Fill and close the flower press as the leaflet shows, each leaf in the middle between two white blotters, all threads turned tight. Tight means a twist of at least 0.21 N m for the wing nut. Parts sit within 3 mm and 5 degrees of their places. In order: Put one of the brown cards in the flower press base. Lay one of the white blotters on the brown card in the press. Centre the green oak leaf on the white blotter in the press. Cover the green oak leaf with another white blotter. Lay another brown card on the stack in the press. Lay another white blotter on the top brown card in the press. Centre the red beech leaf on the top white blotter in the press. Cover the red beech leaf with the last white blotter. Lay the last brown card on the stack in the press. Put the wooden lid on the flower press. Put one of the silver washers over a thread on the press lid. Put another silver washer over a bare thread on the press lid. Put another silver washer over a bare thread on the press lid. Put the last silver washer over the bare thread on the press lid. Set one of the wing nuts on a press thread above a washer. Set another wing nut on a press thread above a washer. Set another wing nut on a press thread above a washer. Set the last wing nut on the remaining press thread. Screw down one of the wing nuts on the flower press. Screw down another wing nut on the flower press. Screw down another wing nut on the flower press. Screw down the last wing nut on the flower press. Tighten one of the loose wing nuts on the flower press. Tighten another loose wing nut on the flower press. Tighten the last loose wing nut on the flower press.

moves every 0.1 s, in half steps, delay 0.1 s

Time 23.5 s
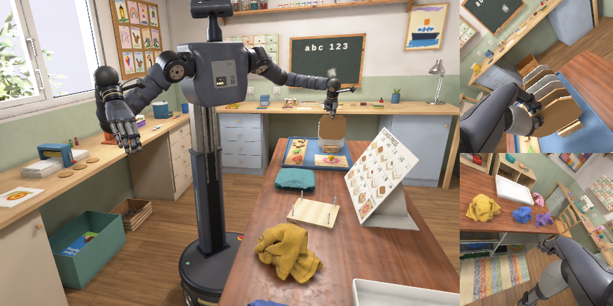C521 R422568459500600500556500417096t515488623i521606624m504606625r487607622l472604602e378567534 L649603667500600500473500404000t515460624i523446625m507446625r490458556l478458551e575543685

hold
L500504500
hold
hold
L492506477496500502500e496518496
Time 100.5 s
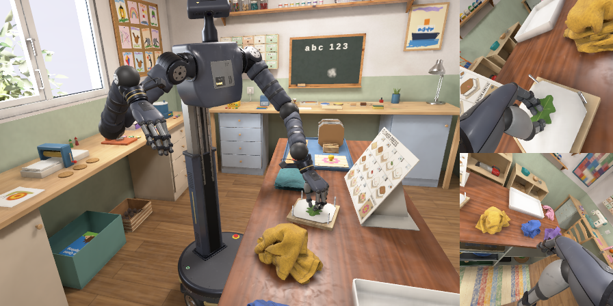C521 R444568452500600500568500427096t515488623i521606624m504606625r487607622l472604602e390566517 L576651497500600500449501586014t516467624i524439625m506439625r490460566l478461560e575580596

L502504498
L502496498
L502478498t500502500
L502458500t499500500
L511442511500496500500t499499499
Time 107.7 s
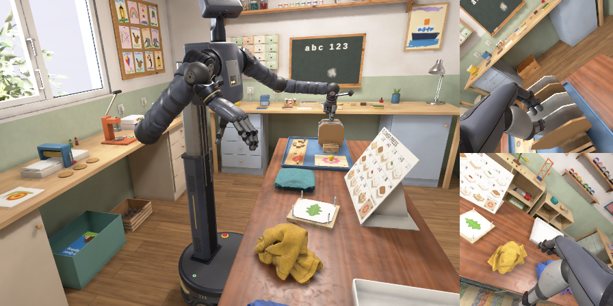C521 R502567451500600500590500457096t515488623i521606624m504606625r487607622l472604602e426568493 L657612692500600500473500404014t515468625i524439625m506439625r490460566l478461560e573557691

hold
hold
L502504500
hold
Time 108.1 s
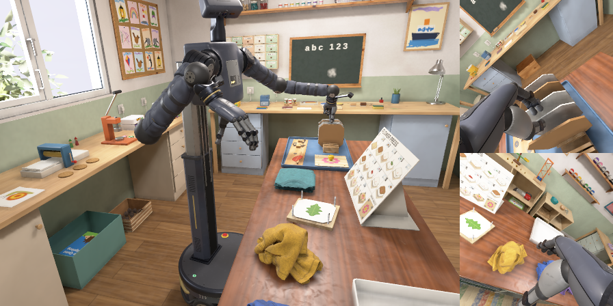C521 R501567451500600500590500457096t515488623i521606624m504606625r487607622l472604602e426568493 L657614692500600500473500404014t515468625i524439625m506439625r490460566l478461560e573558691

hold
L504506500
hold
hold
hold
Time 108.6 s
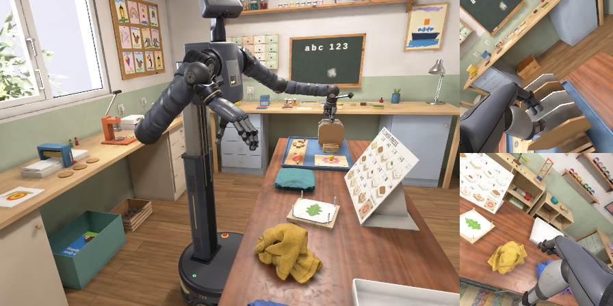C521 R502567451500600500590500457096t515488623i521606624m504606625r487607622l472604602e426568493 L657615692500600500473500404014t515468625i524439625m506439625r490460566l478461560e573558690

L502518500
L502530500
L502536500
L502532502
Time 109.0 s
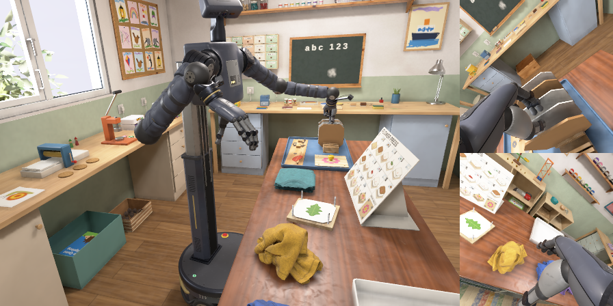C521 R502567451500600500590500457096t515488623i521606624m504606625r487607622l472604602e426568493 L657618692500600500473500404014t515468625i524439625m506439625r490460566l478461560e573559689

L502522500
hold
L502504500m500499501
Lt500495500i500504500m500503501
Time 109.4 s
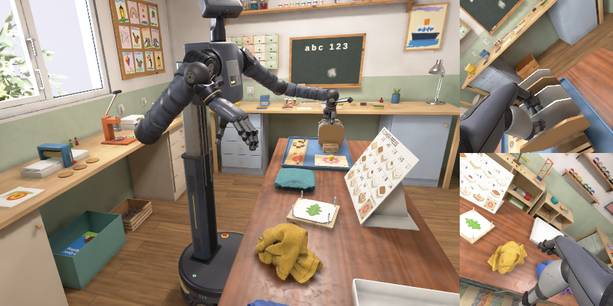C521 R501567450500600500590500457096t515488623i521606624m504606625r487607622l472604602e426568493 L657621692500600500473500404014t515468625i524439625m506439625r490460566l478461560e573560688

Li500505500m500504500
Lt500494500i500505500m500506500
Lt500495500i500505500m500505500
Lt500495500i500505500m500505500
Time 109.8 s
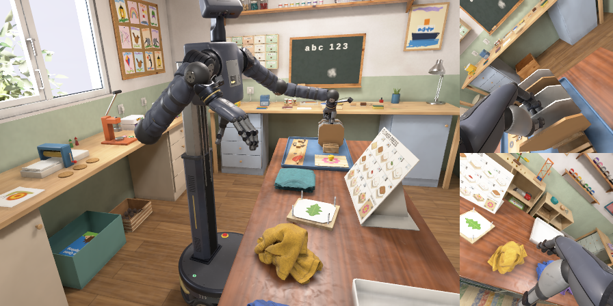C521 R502567451500600500590500457096t515488623i521606624m504606625r487607622l472604602e426568493 L657621692500600500473500404003t515462625i524444626m506444626r490460566l478461560e573560688

Lt500498499i500502499m500501499
Lt501492497i499503498m500503498r500500499l501500499
Lt501486494i498505497m499506496r500500497l501500497
L502502500t502483493i498507497m499508496
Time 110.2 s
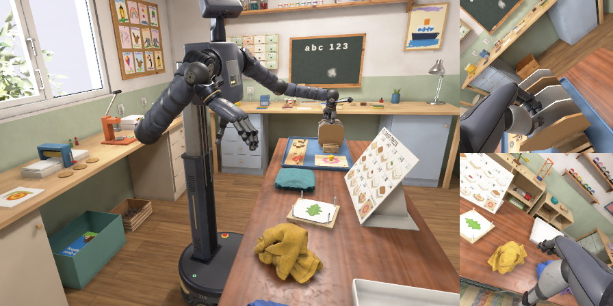C521 R502567451500600500590500457096t515488623i521606624m504606625r487607622l472604602e426568493 L657621692500600500473500404000t515460624i524446625m507446625r490460566l479461559e573560688

L502486500r500500497l501500497
L502470500t502485494r500500497
L502458500i498508497r500500497l500500498
L502450498r500500497l500500498
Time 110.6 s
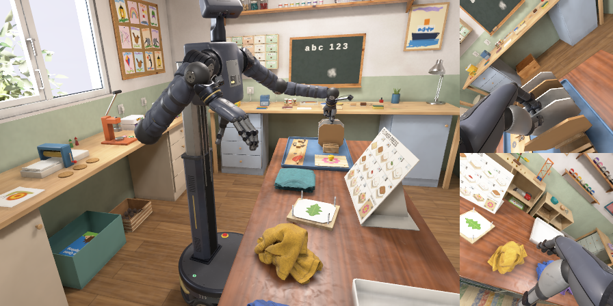C521 R502567451500600500590500457096t515488623i521606624m504606625r487607622l472604602e426568493 L657615693500600500473500404000t515459624i523446625m506446625r490460561l479461555e573558690

L504432498
L504418500r500499497l500499498
L502410500e504460522
L502412498
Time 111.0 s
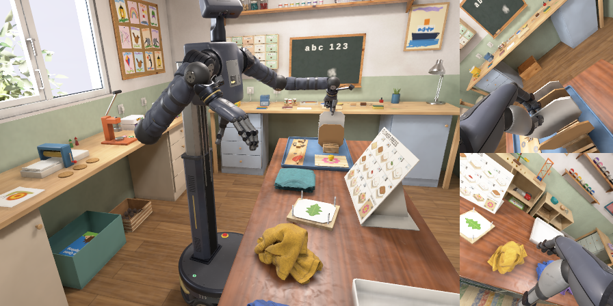C521 R502567451500600500590500457096t515488623i521606624m504606625r487607622l472604602e426568493 L657601692500600500473500404000t515459624i523446625m506446625r490460558l479460553e573554693

L502422500r499499498l500499499
L502434500
L502452500
L504468500t501486494r500498499l500499499
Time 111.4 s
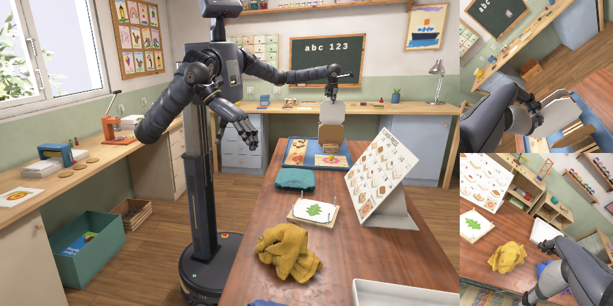C521 R502567451500600500590500457096t515488623i521606624m504606625r487607622l472604602e426568493 L657584692500600500473500404000t515459624i523446625m506447625r490459556l478459552e575548696

L504488500500500500500
hold
L502504500
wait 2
Le501480510
